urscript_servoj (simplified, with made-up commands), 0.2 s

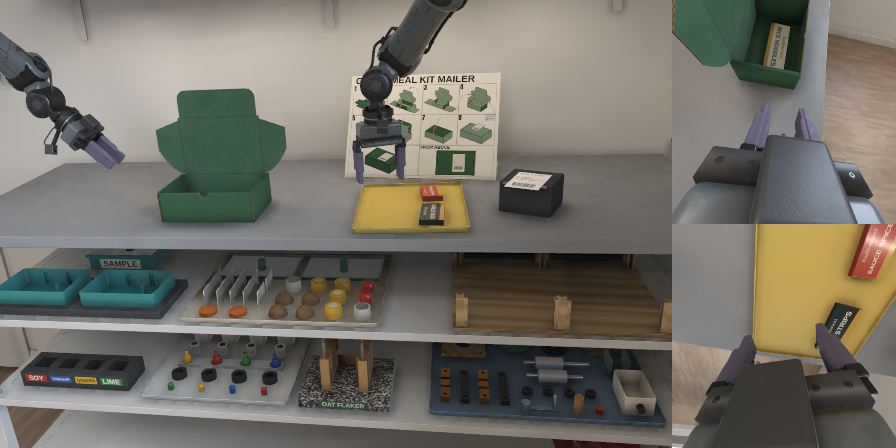R joints -10 53 -32 98 -51 -41 70, 248 -358 106, 0 0 -100, 35 -94 0, 87. L joints 12 63 -58 86 -43 22 0, 276 297 154, -3 -71 -71, -100 5 0, 37. Torso joints 782. Base. Camera -1137 -449 534, 92 13 -36, 12 -99 -6
right: servoj([-0.1686, 0.9278, -0.5556, 1.7111, -0.8919, -0.7215, 1.2223])
right: rq_move(20)
left: servoj([0.2015, 1.1005, -1.0143, 1.4967, -0.7583, 0.3793, -0.0050])
left: rq_move(155)
set_torso([0.782])
set_base([0.000, 0.000, 0.0000])

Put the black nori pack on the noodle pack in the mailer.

right: servoj([-0.2355, 0.9824, -0.4874, 1.6695, -0.8502, -0.6403, 1.3010])
